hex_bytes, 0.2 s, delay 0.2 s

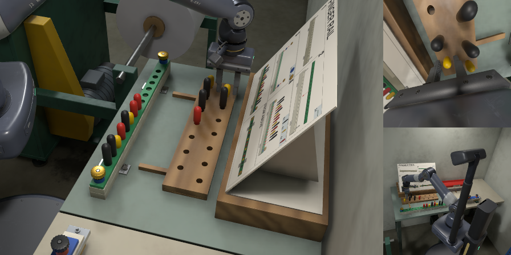R 123 696 925, 1 100 0, -97 1 24, 32. Base. Camera 745, 3 67 74, 100 -4 0

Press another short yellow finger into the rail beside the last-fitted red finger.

800800800800800800EC6800800800
